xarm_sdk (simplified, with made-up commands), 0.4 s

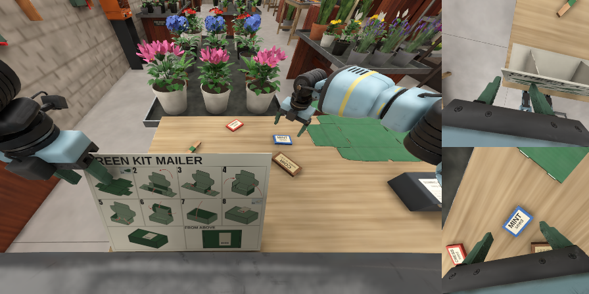R 663 -290 84, 9 -4 -99, -68 -73 -3, 98. L 338 281 234, 1 0 -100, -1 -100 0, 60. Base. Head 0 50. Camera 186 0 518, 64 0 -77, 0 -100 0
right.set_servo_cartesian([663.0, -290.2, 84.2, -178.0, -5.5, -43.0])
right.set_gripper_position(758)
left.set_servo_cartesian([337.6, 280.7, 234.2, -179.9, -0.4, -0.5])
left.set_gripper_position(461)
base.move(0.0, 0.0, 0.0)
head.move(0.1, 49.9)

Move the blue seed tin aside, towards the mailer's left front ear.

right.set_servo_cartesian([660.5, -290.3, 85.9, -179.4, -9.4, -11.6])
right.set_gripper_position(820)
left.set_servo_cartesian([337.7, 280.8, 234.2, -179.9, -0.4, -0.5])
base.move(-0.1, 0.1, 0.0)
